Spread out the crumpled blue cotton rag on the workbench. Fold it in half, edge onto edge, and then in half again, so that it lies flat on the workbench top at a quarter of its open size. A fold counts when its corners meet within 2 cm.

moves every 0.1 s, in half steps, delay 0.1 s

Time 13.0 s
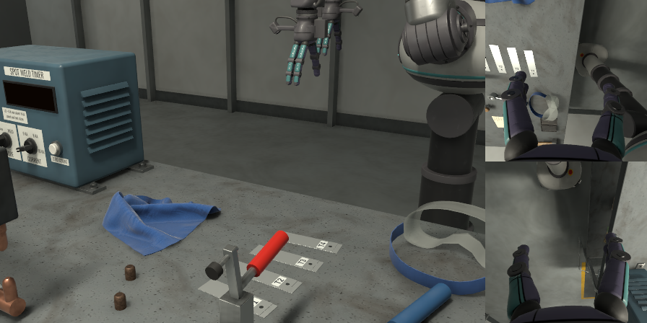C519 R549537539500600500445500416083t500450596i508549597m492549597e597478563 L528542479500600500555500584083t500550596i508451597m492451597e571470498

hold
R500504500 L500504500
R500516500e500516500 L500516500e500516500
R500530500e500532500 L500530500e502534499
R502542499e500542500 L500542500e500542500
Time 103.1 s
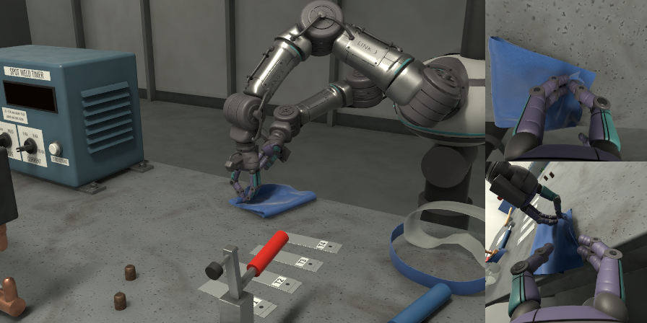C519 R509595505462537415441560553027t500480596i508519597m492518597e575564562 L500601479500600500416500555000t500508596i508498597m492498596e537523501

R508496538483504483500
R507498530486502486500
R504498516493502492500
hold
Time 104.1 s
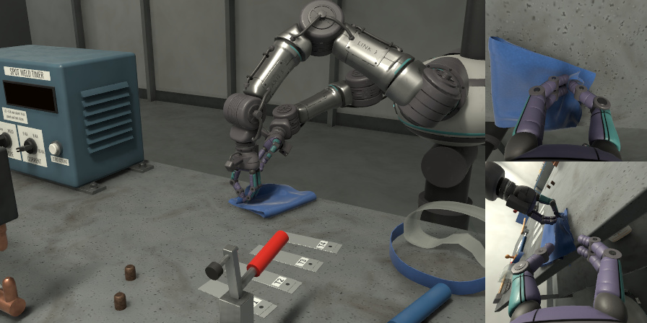C519 R510594513463532413450573547026t500481596i508519597m492518597e576565567 L500601479500600500416500555000t500508596i508498597m492498596e537523501

L495500504t500515501i500482501m500481501
L495498504t500512501i500487500m500487500
L495500504t500505500i500494500m500494500
L494500502
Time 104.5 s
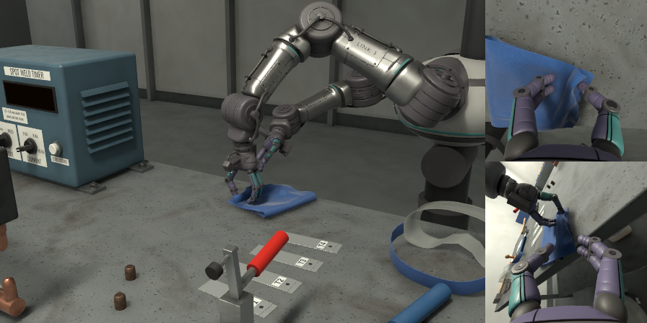C519 R510594513463532413450573547026t500481596i508519597m492518597e576565567 L499601480500600500416500555030t500521596i508480597m492480597e537524502

L494500502
L495500504
L495502504
L497504503
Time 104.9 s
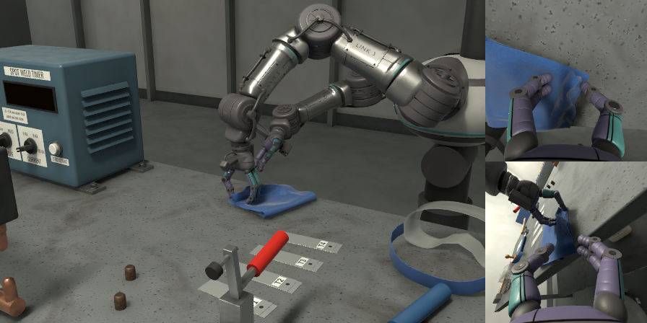C519 R510594513463532413450573547026t500481596i508519597m492518597e576565567 L498601480500600500416500555031t500522596i508479597m492479597e537524502

L498504501
L498504501
L500504500
Li500501500m500501500
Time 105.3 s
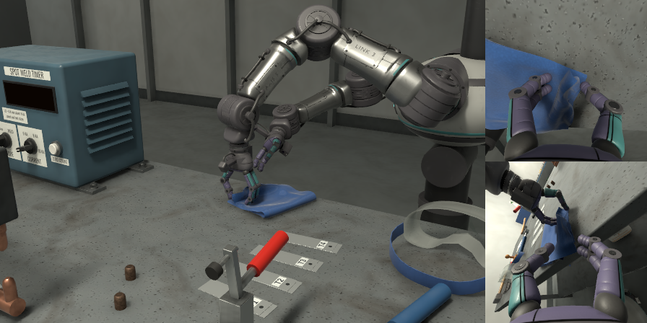C519 R510594513463531413450573547026t500481596i508519597m492518597e576565567 L497602481500600500416500555032t500522596i508478597m492478597e536525502

hold
hold
L500496500499500496500t500497500i500503500m500503500
L500490500495498493500t500495500i500505500m500505500
L501488497496498495500
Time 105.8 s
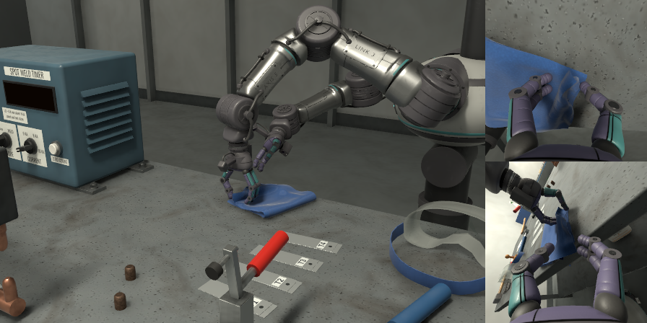C519 R510595513463532413450573547026t500481596i508519597m492518597e576565567 L497601481502600499416503555029t500521596i508480597m492480597e536526502

L503488497t500495500i500505500m500505500
L504492494i500503500m500503500
L506496493t500491497i500507498m500507498
L504502494t500499500i500501500m500501500
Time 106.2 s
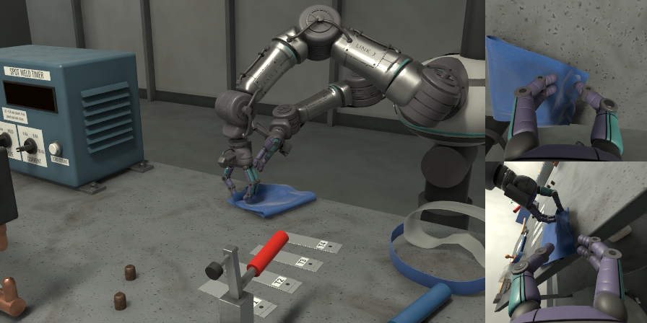C519 R510594513463532413450573547026t500481596i508519597m492518597e576565567 L498599480504600497416505554019t500515596i508485597m492485596e537525503

L503506497t500501501
L502508499
L502510499
L502508499
